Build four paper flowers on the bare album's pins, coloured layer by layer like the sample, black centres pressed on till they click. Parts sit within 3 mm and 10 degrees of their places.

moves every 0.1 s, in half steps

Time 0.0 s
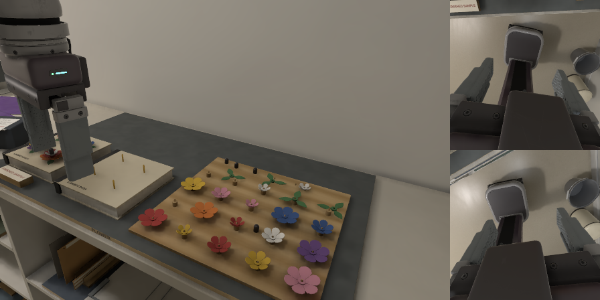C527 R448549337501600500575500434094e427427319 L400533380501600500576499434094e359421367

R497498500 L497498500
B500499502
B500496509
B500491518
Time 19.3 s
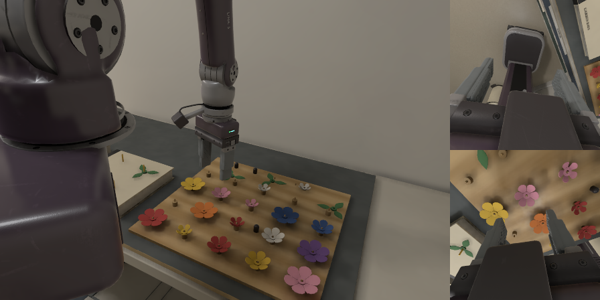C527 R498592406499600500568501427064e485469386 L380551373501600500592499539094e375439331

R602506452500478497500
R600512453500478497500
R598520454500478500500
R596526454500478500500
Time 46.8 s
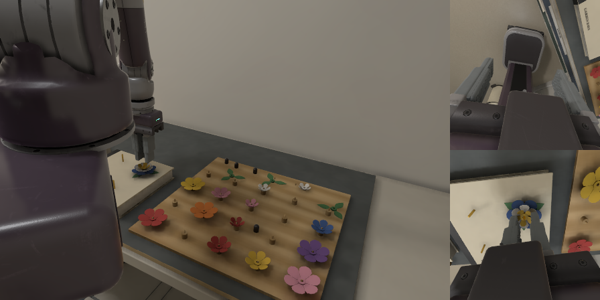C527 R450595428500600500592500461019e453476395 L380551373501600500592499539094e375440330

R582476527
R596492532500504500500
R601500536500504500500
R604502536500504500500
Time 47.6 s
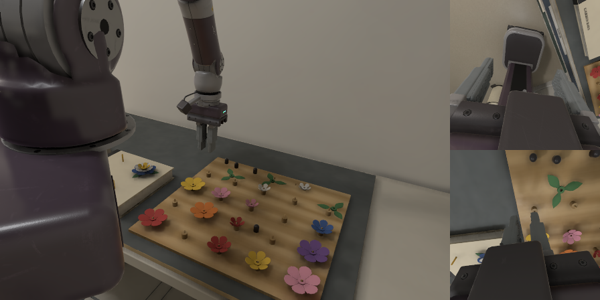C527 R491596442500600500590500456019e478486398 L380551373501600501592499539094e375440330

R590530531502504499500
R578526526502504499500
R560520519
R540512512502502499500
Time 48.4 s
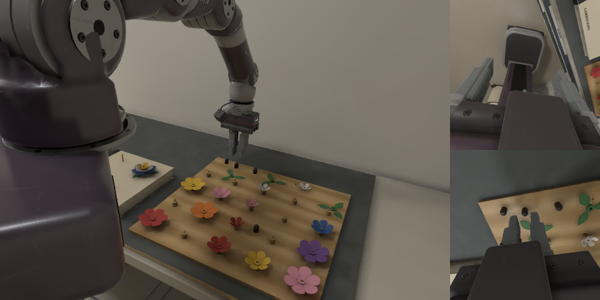C527 R510602449500600500588500453019e489502399 L380551373501600500592499539094e375440330

R498508497
R498518497
R498524497
R498522497
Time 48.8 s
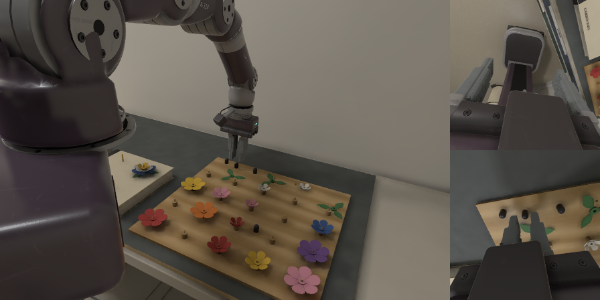C527 R510606449500600500588500453019e489505399 L380551373501600500592499539094e375440330

R499520498
R499516498
R499512498
R499506498
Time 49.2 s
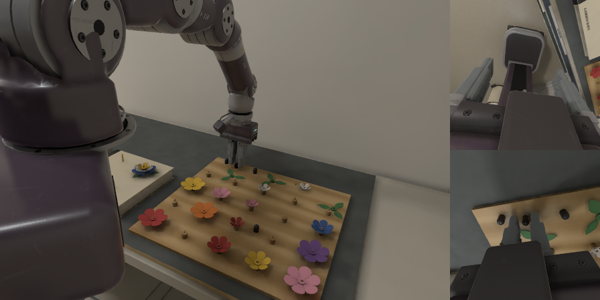C527 R510610449500600500588500453019e489509399 L380551373501600500592499539094e375440330

R499502496
hold
hold
R499498498500500500481
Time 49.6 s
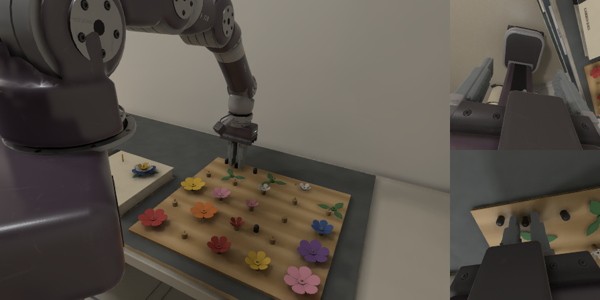C527 R510611449500600500588500453019e489510399 L380551373501600500592499539094e375440330

hold
hold
hold
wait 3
R500482497
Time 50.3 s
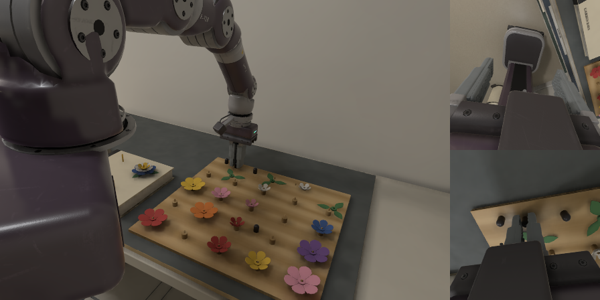C527 R510611449500600500588500453011e489510399 L380551373501600500592499539094e375440330

R499462496
R498440497
R491426495
R465424484
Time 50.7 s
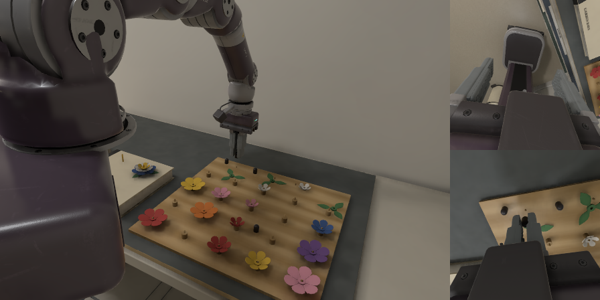C527 R510600449500600500588500453011e488499399 L380551373501600500592499539094e375440330

R436436473
R413460466
R402482462
R397494461
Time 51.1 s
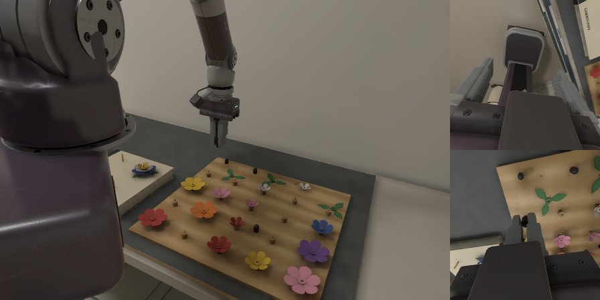C527 R494592443500600501588500453011e479484397 L380551373501600500592499539094e375440330

R397498461500502500500
R398498460
R397500458498500501500
R398502460
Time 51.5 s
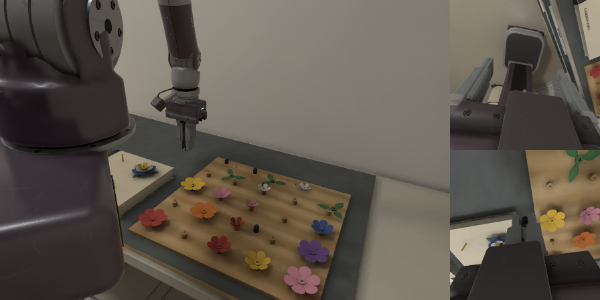C527 R472592435501600500588500453011e467477396 L380551373501600500592499539094e375440330

R399506462
R407510466
R420512469
R438512475
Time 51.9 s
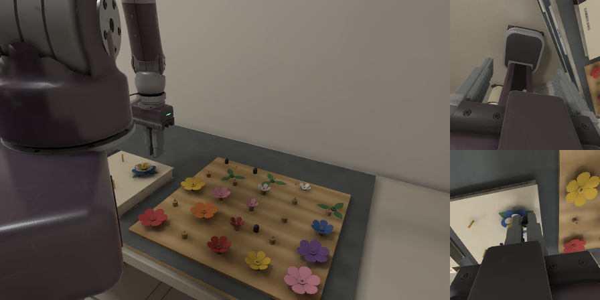C527 R453594428500600500588500453011e455475395 L380551373501600500592499539094e375440330

R457508483
R477504490500500500500
hold
hold
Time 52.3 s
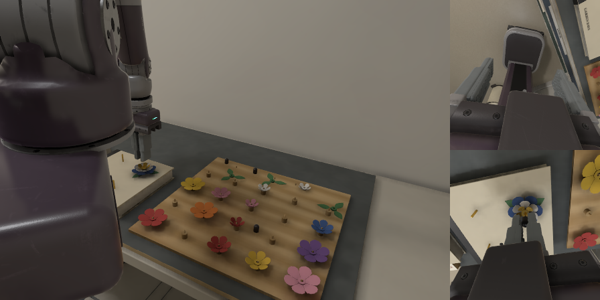C527 R448595426500600500588500453011e451476394 L380551373501600500592499539094e375440330

hold
R500502497
R500508497
R500510497
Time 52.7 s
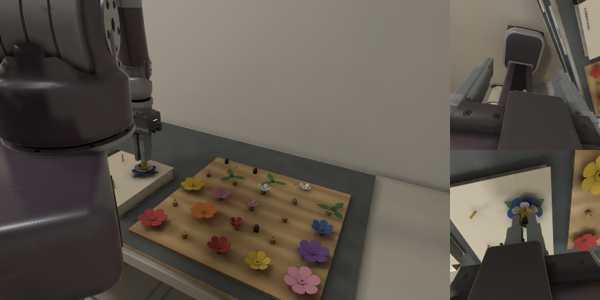C527 R448597426500600500588500453011e451477395 L380551373501600500592499539094e375440330

R499508498
R499508498
R500508497
R500508497
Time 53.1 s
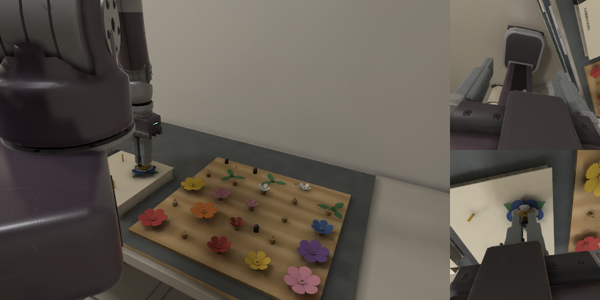C527 R448599426500600500588500453011e451479396 L380551373501600500592499539094e375440330

R499510498
R499508498
hold
hold
R500508497
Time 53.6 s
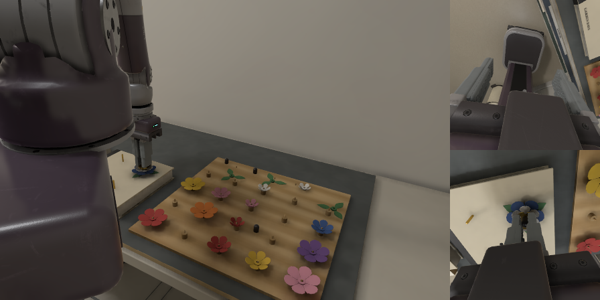C527 R448600426500600500588500453011e451480396 L380551373501600500592499539094e375440330

R500514497
R500520497
R500524497
R500526497
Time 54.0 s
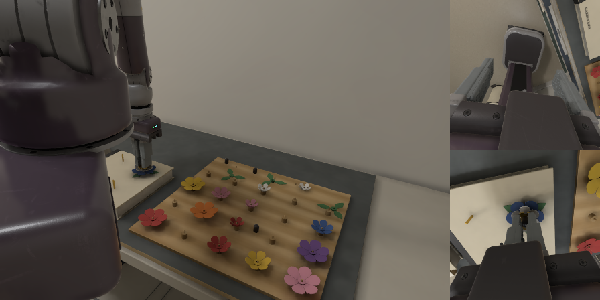C527 R448600426500600501588500453011e451481396 L380551372501600501592499539094e375440331

R500522497
R500514497
R500506497
R500502497
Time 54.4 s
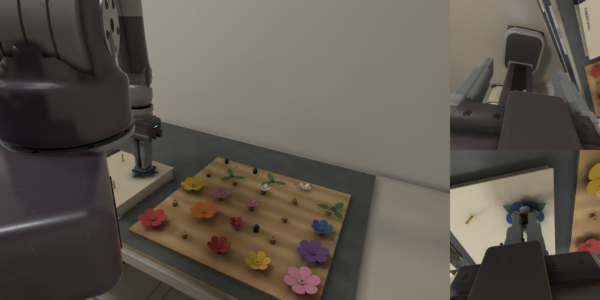C527 R448600426500600500588500453011e451480396 L380552373501600500592499539094e375440330

R500498497 L500498500
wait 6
R500498497
hold
hold
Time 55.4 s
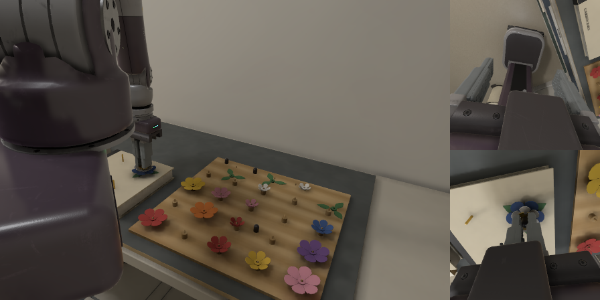C527 R448600426500600500588500453011e451480396 L380551373501600500592499539094e375440330

R500496497
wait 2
R500494497500500500510
R500494497500500500509
hold
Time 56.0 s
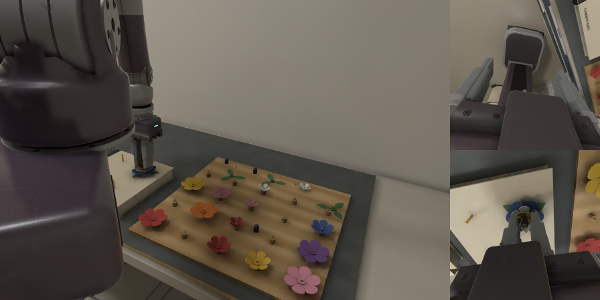C527 R448600426500600500588500453020e451480396 L380551373501600500592499539094e375440330

R500498497
hold
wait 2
R500482497
R506466498500500500540
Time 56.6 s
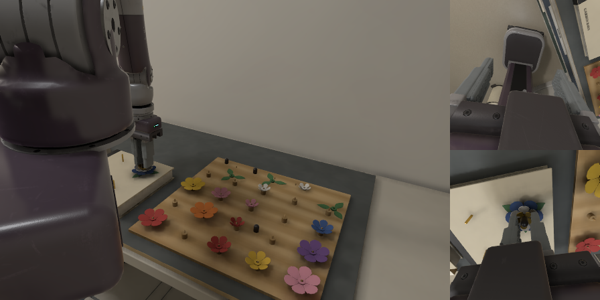C527 R448599426500600500588500453020e451479396 L380551373501600500592499539094e375440330

R530462502500498500540
R556468504500496500530
R581480510500496500500
R595492512500494500500
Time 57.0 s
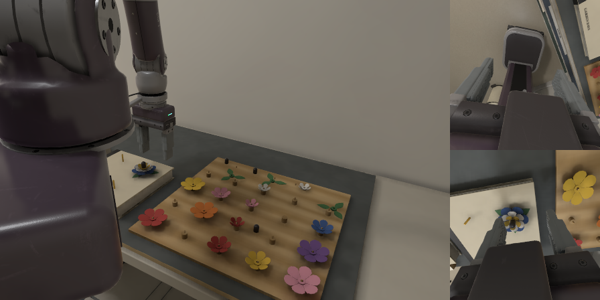C527 R459592428500600500589500455064e459474394 L380551373501600500592499539094e375440330

R601500513500492500500
R601502513502492499500
R601508513500494497500
R600516511500494497500
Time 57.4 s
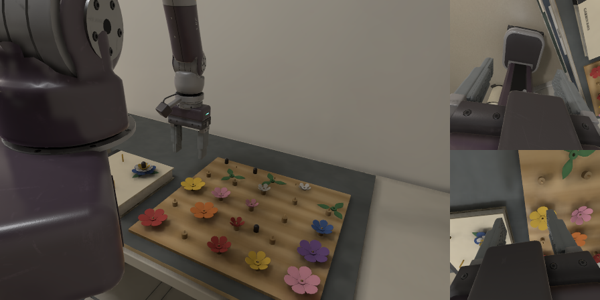C527 R480593431499600500591501459064e473477394 L380551373501600500592499539094e375440330

R598524512499492498500
R595528512500492500500
R586528509502492499500
R575524508502494499500
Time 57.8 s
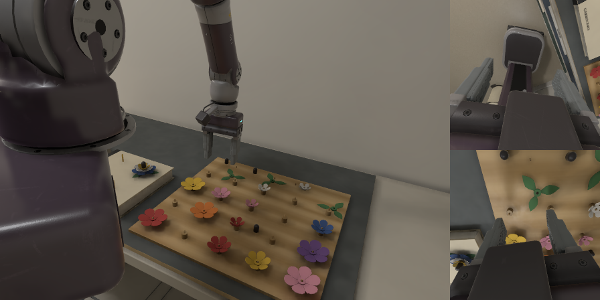C527 R500599434499600500594501465064e485486395 L380551373501600500592499539094e375440330

R556518507500494497500
R538512503500496497500
R518506501
hold
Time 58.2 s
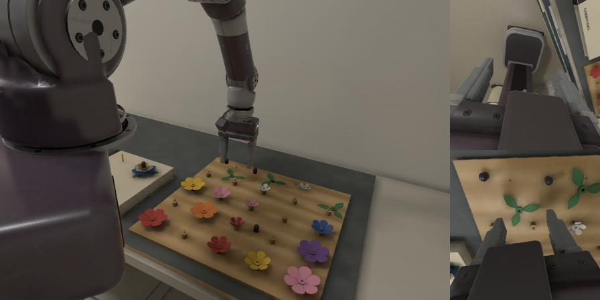C527 R509602435500600500594500467064e490491395 L380551373501600500592499539094e374440330

hold
hold
hold
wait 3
R497510500
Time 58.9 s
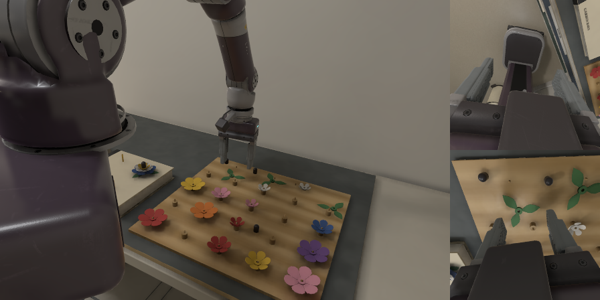C527 R509602435500600500594500467064e490492395 L380551373501600500592499539094e375440330

R497522500
R499530498
R500530497
R500526497
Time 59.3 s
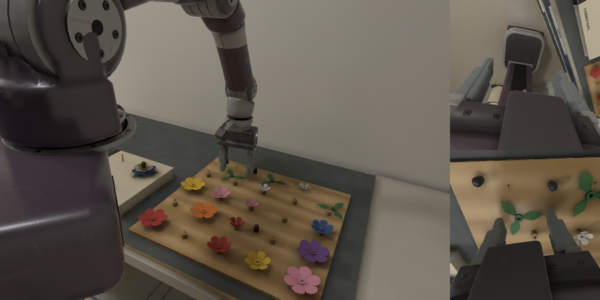C527 R509609436500600500594500467064e490497396 L380551373501600500592499539094e375440330

R498522497
R498516497
R499508498
hold
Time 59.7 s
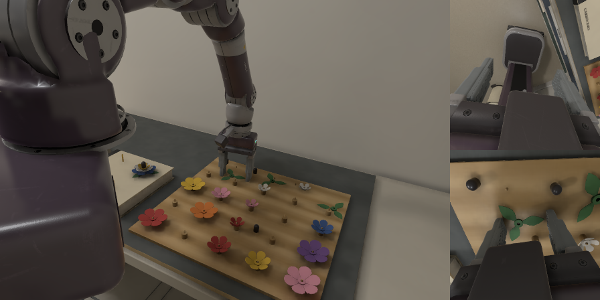C527 R509613436500600500594500467064e490501396 L380551373501600500592499539094e375440330

hold
R499498498500500500494
hold
hold
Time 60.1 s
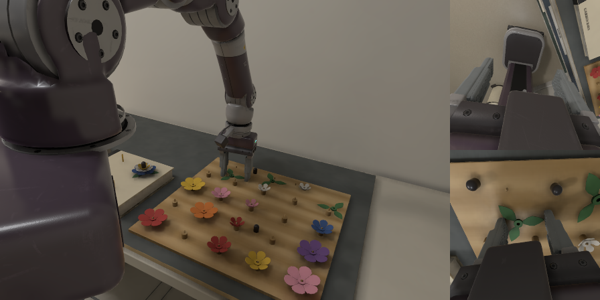C527 R509613436500600500594500467058e490501396 L380551373501600500592499539094e375440330

hold
R500498497502500499497
R500498497503500500496
R500498497500500500509
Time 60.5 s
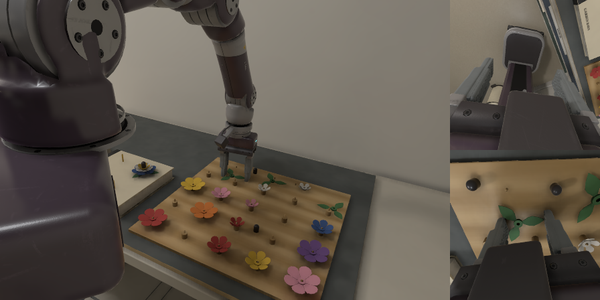C527 R509613436500600501594500467058e490501396 L380551373501600500592499539094e375440330

hold
hold
hold
hold
R499482498
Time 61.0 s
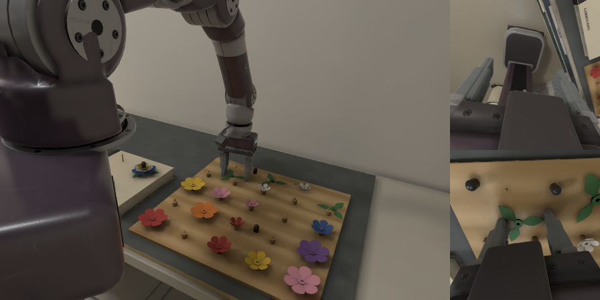C527 R509612435500600500594500467058e490501396 L380551373501600500592499539094e375440330

R498464497
R496442498
R490426497
R464424500
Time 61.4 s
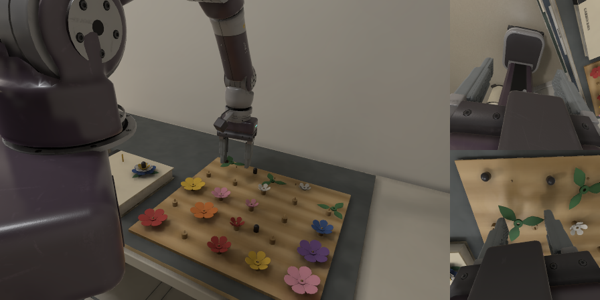C527 R508600436501600500594500467058e489491395 L380551373501600500592499539094e375440330

R434436503500502500500
R410462504500504500500
R397484504498506501500
R391494506500506503500
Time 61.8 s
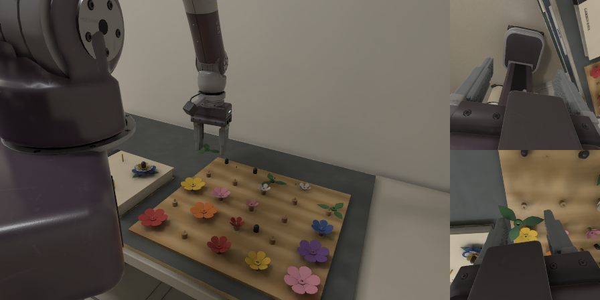C527 R489593437501600500593499464058e478481395 L380551373501600500592499539094e375440330

R392498505500506503500
R392498505500506500500
R392498505500506500500
R391498506501504502500
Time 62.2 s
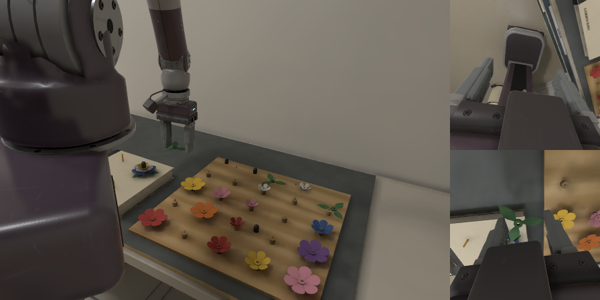C527 R466593438501600500592499460058e464480397 L380551373501600500592499539094e375440330

R391498506501504502500
R391500506501506502500
R394504507501506502500
R402508505501506502500
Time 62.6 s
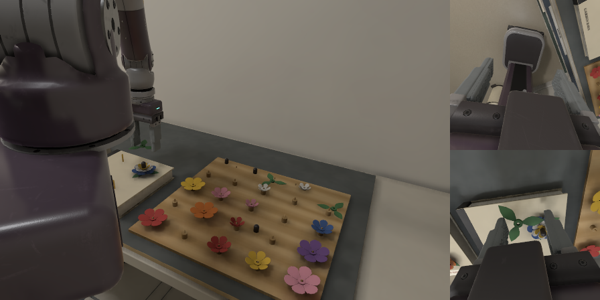C527 R444594440501600500590499456058e450481398 L380551373501600500592499539094e375440330

R417510504498506501500
R437510503
R456508502501504502500
R477504500
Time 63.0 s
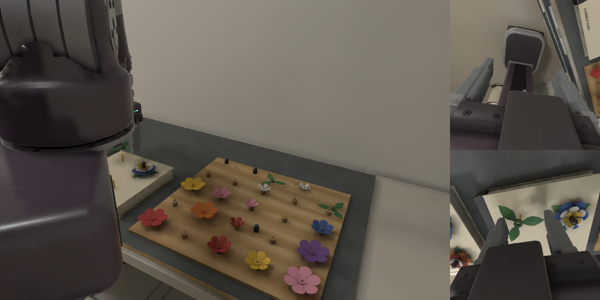C527 R432596441500600500588500453058e442484398 L380551373501600500592499539094e375440330

hold
R499498498
hold
hold
R499500493
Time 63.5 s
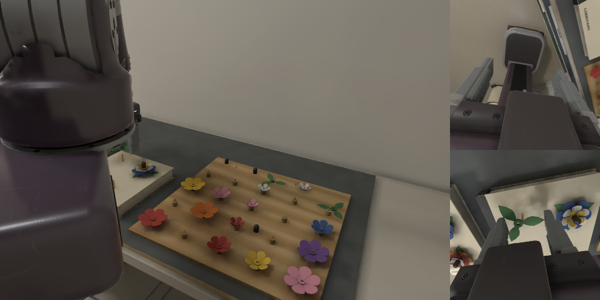C527 R432596441500600500588500453058e441485398 L380551373501600500592499539094e375440330

R501502489
R501504489
R503506490
R501506492
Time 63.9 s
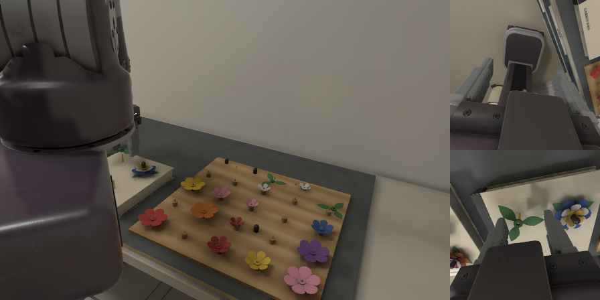C527 R432598439500600500588500453058e441485398 L380551373501600500592499539094e375440330

R501506494
R499506496
R499506498
R499504498
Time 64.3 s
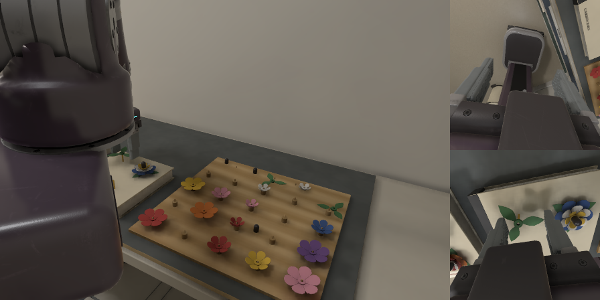C527 R432600439500600500588500453058e441486398 L380551373501600500592499539094e375440330

R499504498
R500510497
R500514497
R500516497
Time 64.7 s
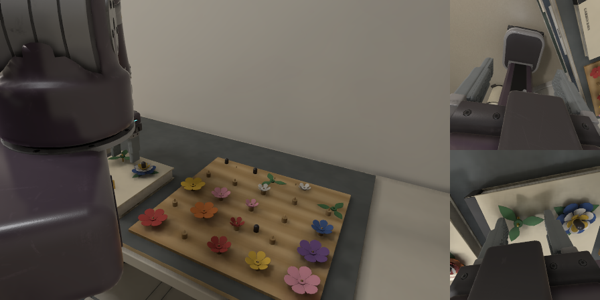C527 R432602439500600500588500453058e441488399 L380551373501600500592499539094e375440330

R499514498
R499512498
R500510497
hold
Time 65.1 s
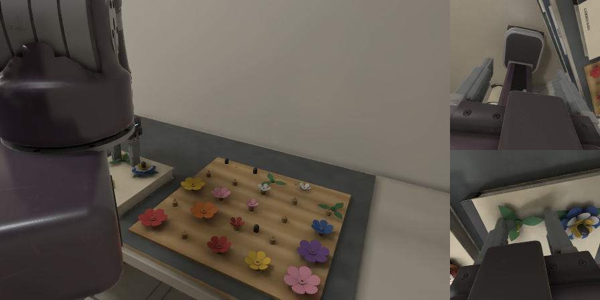C527 R432605439500600500588500453058e441491399 L380551373501600500592499539094e375440330

hold
R499498498
hold
R499498498500500500510
R500498497500500500506
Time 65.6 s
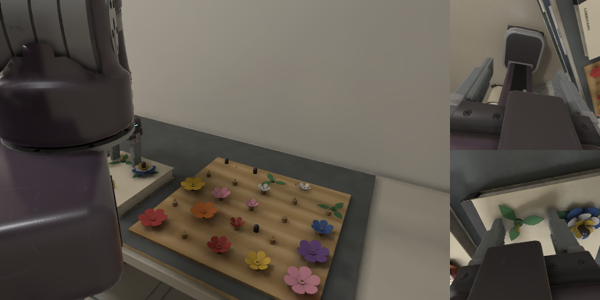C527 R432605439500600500588500453068e441491399 L380551373501600500592499539094e375440330

hold
hold
hold
hold
R499480498
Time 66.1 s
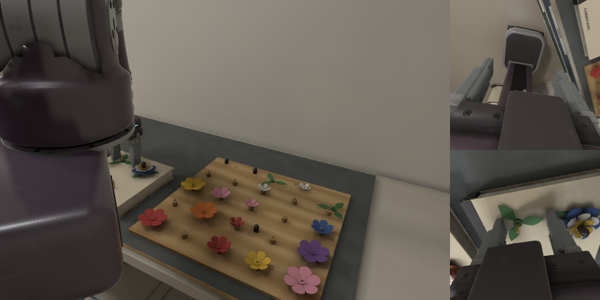C527 R432605439500600500588500453064e441491400 L380551373501600500592499539094e375440330

R499460496
R506440485
R515434468
R532452440
